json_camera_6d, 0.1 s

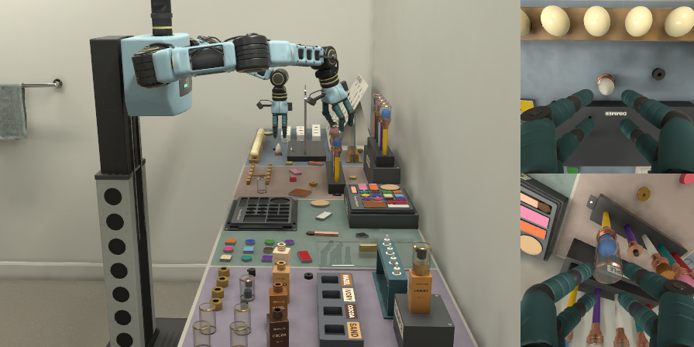R 256 -158 1957, 31 86 41, -44 -25 86, 29, tips 19 -22 131, 19 23 131, -19 20 131, -19 -20 131. L 79 -160 2472, 2 96 27, 7 -27 96, 28, tips 18 22 131, 19 -22 131, -19 -22 131, -19 22 131. Base. Camera 1424, -2 -96 -27
{"right": {"position": [0.256, -0.158, 1.957], "rotation": [-0.841, 0.451, -0.299, -0.442, -0.253, 0.861], "gripper": 0.029, "thumb": [0.019, -0.022, 0.131], "index": [0.019, 0.023, 0.131], "middle": [-0.019, 0.020, 0.131], "ring": [-0.019, -0.020, 0.131]}, "left": {"position": [0.079, -0.160, 2.472], "rotation": [-0.997, 0.001, 0.073, 0.070, -0.274, 0.959], "gripper": 0.028, "thumb": [0.018, 0.022, 0.131], "index": [0.019, -0.022, 0.131], "middle": [-0.019, -0.022, 0.131], "ring": [-0.019, 0.022, 0.131]}, "base": [0.000, 0.000, 0.000]}

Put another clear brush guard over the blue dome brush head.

{"right": {"position": [0.257, -0.141, 1.962], "rotation": [-0.840, 0.453, -0.299, -0.442, -0.252, 0.861], "gripper": 0.025, "thumb": [0.019, -0.020, 0.130], "index": [0.019, 0.021, 0.131], "middle": [-0.019, 0.019, 0.131], "ring": [-0.019, -0.019, 0.131]}, "left": {"position": [0.079, -0.159, 2.472], "rotation": [-0.997, -0.001, 0.073, 0.071, -0.273, 0.960], "gripper": 0.028, "thumb": [0.018, 0.022, 0.131], "index": [0.019, -0.022, 0.131], "middle": [-0.019, -0.022, 0.131], "ring": [-0.019, 0.022, 0.131]}, "base": [0.000, 0.000, 0.000]}
